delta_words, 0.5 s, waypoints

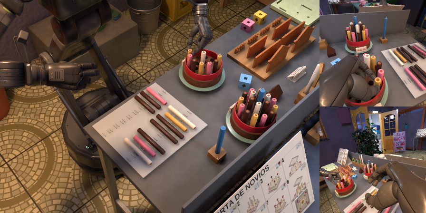R -215 775 749, 47 61 64, 88 -28 -37, 24, tips 15 27 124, 23 66 126, 7 66 125, -10 40 66, -21 39 60. L 127 997 1066, -45 80 -39, -63 2 77, 6, tips 15 -32 124, 16 -60 126, 7 -45 62, -11 -43 56, -22 -41 52. Base. Camera 1932, 0 79 62, 100 0 0

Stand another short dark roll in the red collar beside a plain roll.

R right 0t500500500i500500500m500499500l500500500 L left 16 up 27 near 10 cw 5 tipright 7 open 4t499503500i499496500m499501510r501503507l501501505 B500500500
